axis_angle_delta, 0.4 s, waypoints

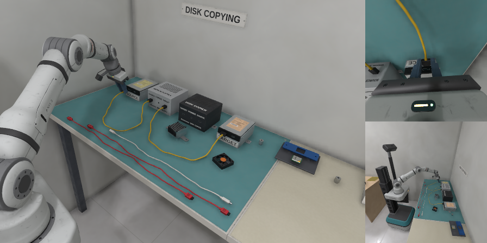R 696 464 58, 35 4 -94, -12 99 0, 23. Base. Camera 44 -546 637, 63 56 -54, 70 -72 7

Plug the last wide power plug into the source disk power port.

position: 0.3 -0.1 0.1; rotation: 0.06 -0.04 -1.00 0.5; gripper: 0.0
